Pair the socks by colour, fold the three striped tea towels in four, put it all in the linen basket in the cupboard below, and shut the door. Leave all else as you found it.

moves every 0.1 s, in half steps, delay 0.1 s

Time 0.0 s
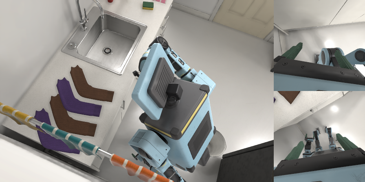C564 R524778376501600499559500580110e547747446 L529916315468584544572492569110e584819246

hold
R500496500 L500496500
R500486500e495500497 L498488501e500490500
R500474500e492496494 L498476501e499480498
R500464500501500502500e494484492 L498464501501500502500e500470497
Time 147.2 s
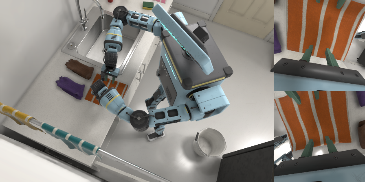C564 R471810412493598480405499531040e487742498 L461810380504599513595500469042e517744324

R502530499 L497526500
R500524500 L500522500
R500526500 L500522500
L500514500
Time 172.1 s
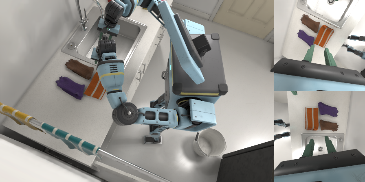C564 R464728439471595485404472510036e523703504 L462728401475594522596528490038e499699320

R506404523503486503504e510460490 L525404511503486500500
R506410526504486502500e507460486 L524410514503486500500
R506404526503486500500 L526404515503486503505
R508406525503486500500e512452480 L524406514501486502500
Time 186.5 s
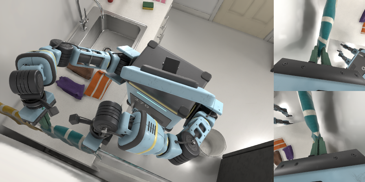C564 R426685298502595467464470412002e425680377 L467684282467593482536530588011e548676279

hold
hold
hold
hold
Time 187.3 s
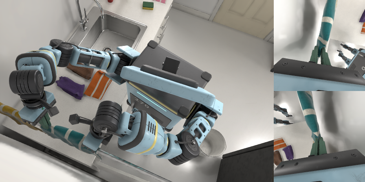C564 R426685298502595467464470412002e425680377 L467684282467593482536530588011e548676279

hold
R501490502496502501500 L500490503497500503500
R502476506490500503500 L502478506491500505500
R505464512485500507500 L506466511484500506500e512474518
R506458513481500508500 L506458513481500508500e515470521
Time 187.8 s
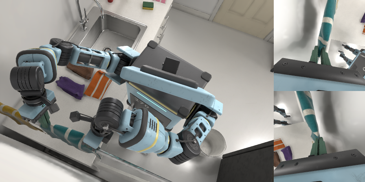C564 R426680299499592461465464414002e425679379 L467680283464590476535536586011e549673281

R506454513481500508500 L506454513481500508500
R505456512482500507500 L503456510481500508500
R505454512484500506500 L503454510482500507500
R506454513485500504500 L505454512487500506500
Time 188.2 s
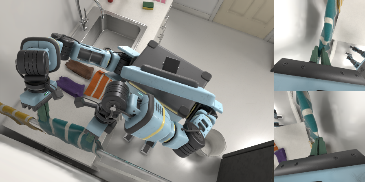C564 R427670301494586449467450420002e426677384 L468670285459584464533550580011e551668286

R506454513487500506500e510484518 L506454513488500505500
R506456513487500506500 L506456513488500505500
R505464512490500503500 L505464512491500505500
R502476506494500502500 L502478506493500504500
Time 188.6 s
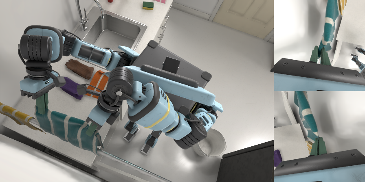C564 R429661304491581441469442425002e427674387 L470660288456579457531558576011e552664292

L500490503
R500496500 L500496500
hold
hold
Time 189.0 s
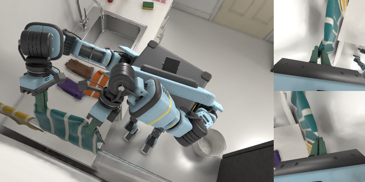C564 R429660304491580441469441425002e428673387 L470659288456578456531559574011e552663293

hold
hold
hold
hold
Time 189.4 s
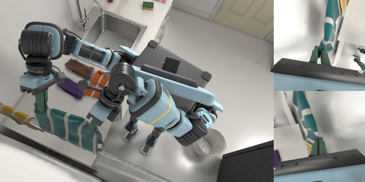C564 R429659305491580441469441425002e428673387 L470659289456578456531559574011e552663293

hold
hold
hold
hold
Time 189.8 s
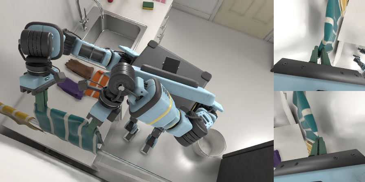C564 R429659305491580441469441425002e428673387 L470659289456578456531559574011e552663293

hold
hold
hold
hold
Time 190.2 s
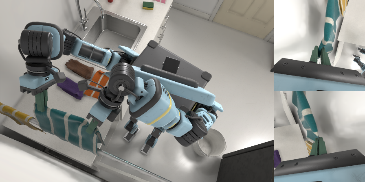C564 R429660305491580441469441425002e428673387 L470659289456578456531559574011e552663293

hold
hold
hold
hold
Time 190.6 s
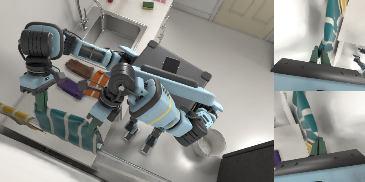C564 R429660305491580441469441425002e428673387 L470659289456578456531559574011e552663293

hold
hold
hold
hold
hold
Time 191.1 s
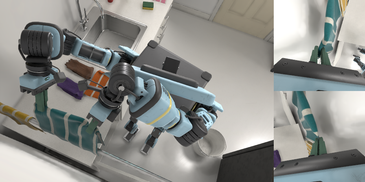C564 R429659305491580441469441425002e428673387 L470659289456578456531559574011e552663293

hold
hold
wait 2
B497500497
B485502487
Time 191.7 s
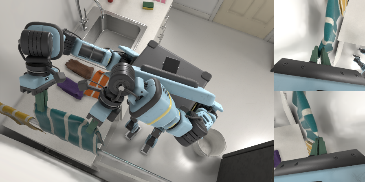C564 R429660305491580441469441425002e428673388 L469659289455578456531559574011e552663294

B470505474
B457508463
B451509458
B452508459
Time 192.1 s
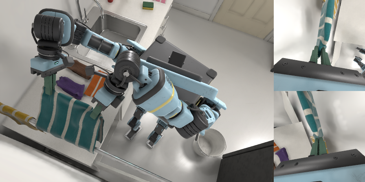C564 R436659329485580442462441429002e443673411 L475659309451578461538560571011e557663305

B462506466
B477504479
B493501491
B500500489
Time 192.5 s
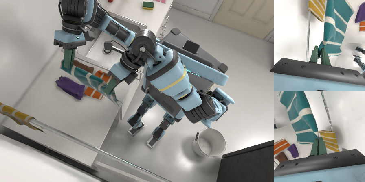C564 R443659346480580443457441432002e455674427 L480659323448578464543560568011e561663312

B499501474
B495501458
B492501446
B490502437
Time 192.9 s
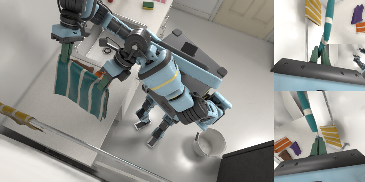C564 R440659360474580446449441437002e463673440 L474659333445578471551559563011e555663314

R500502500 B490503431
B490503430
B491502433
B492502441
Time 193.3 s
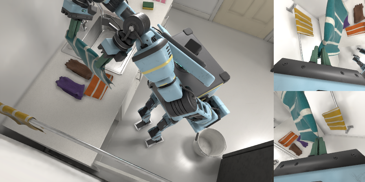C564 R442660388464580452437441449002e481674462 L470659354440578483563559551011e545663320

B493501451
B495501463
B497501479
hold
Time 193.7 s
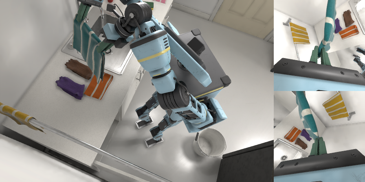C564 R446659404458580457432441457002e493674472 L471659368438578490568560543011e540663323

hold
hold
hold
hold
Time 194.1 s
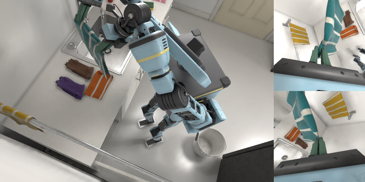C564 R446660404458580457432441457002e493674472 L470659367438578490568559543011e540663323

hold
hold
hold
hold
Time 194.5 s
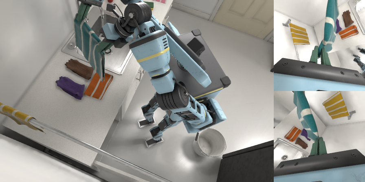C564 R446660404458580457432441457002e493674472 L470659367438578490568559543011e540663323

hold
hold
hold
hold
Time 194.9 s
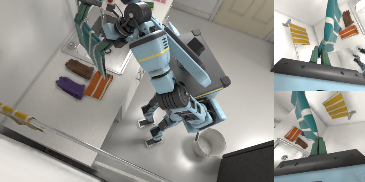C564 R446660404458580457432441457002e493674472 L470659367438578490568559543011e540663323

hold
hold
hold
hold
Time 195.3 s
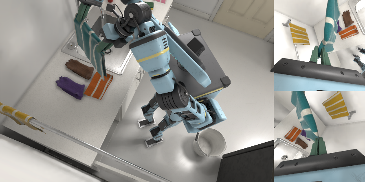C564 R446660404458580457432441457002e493674472 L470659367438578490568559543011e540663323

hold
hold
hold
hold
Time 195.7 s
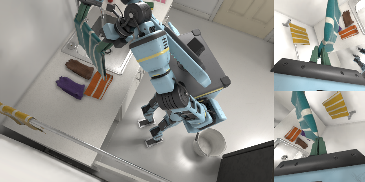C564 R446660404458580457432441457002e493674472 L470659367438578490568559543011e540663323

hold
hold
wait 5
R498510488500496500500 L504512492500496500500
R491528474500494500500 L500530482500492500500
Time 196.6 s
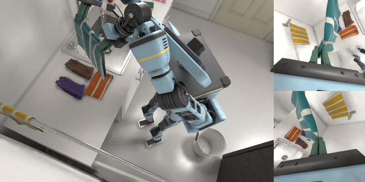C564 R446660403459580456432441456002e493674472 L471660367438578489567560544011e540663322

R480552457500490500500 L493552467499488498500
R474568446500486500500 L490566459497486497500e492516447
R471574443500486500500 L488574458497484497500e501508450
R473572445500486500500 L491574458500484497500
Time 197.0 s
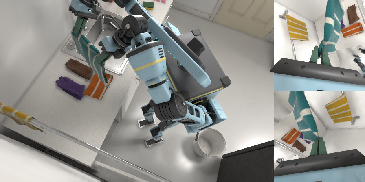C564 R441674392463580453437441450002e487680470 L469673359441578482563559550011e538666311

R477570447500486500500 L493572460500484497500
R475572445500486500500e476528483 L493574460499484496500
R473574445500486500500e478526482 L490574459497484497500
R474572446500486500500 L490574459499484498500
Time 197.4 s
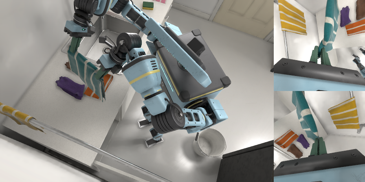C564 R435690380468580449443441443002e481687467 L467689350445579474558559557011e536671302

R474576446502486499500 L489576462500484497500
R477570447500486500500 L489572462500484497500e490524475
R477574447500486500500 L489574462497484497500e492522478
R477574447500486500500 L491574461499484498500
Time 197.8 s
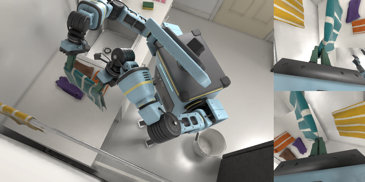C564 R430706368474581447449442437002e475694460 L464706341450580467551558563011e533677296

R477574447500486500500 L489574462500484497500
R477574447500486500500e482532463 L488574461500484497500
R478576445500488500500 L488576463499484496500
R480576447503488500500 L488576463500486497500
